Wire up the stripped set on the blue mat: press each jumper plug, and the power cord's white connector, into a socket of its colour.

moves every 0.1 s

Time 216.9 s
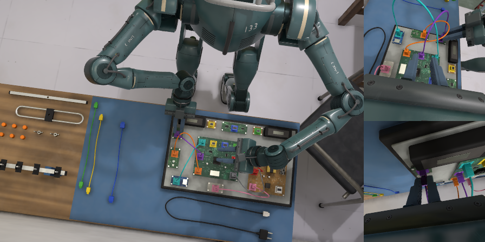C578 R493844309491571430599499486013e433768342 L528818284425566511515500599026e631785320

R500510499
R500510499e502504498
R500511500e502504498
R500513500e501504498
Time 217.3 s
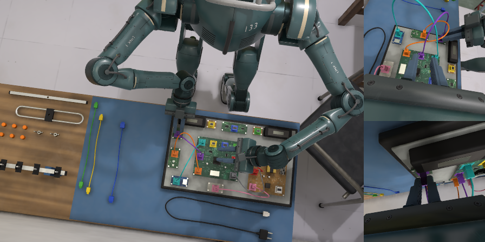C578 R493845309490569429599499486013e434769342 L528818284425566511515500599026e631785320

hold
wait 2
R500506499502500500500
R500501499501500500500
R500499499500500500500
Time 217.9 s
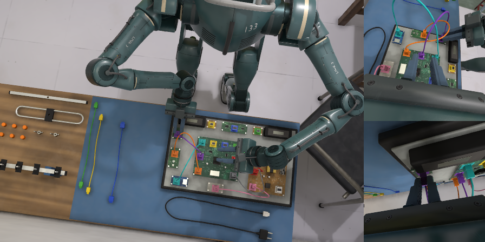C578 R493845309490569429599499486013e434769341 L528818284425566511515500599026e631786320

hold
hold
hold
R500499499500500500512
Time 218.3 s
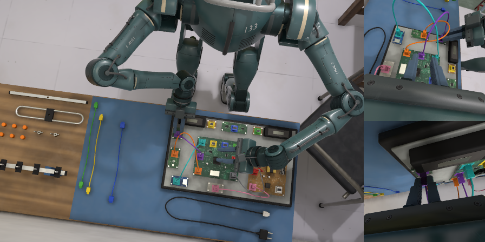C578 R493845309490569429599499486013e434769341 L528818284425566512515500599026e631785320

hold
hold
hold
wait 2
R500499501
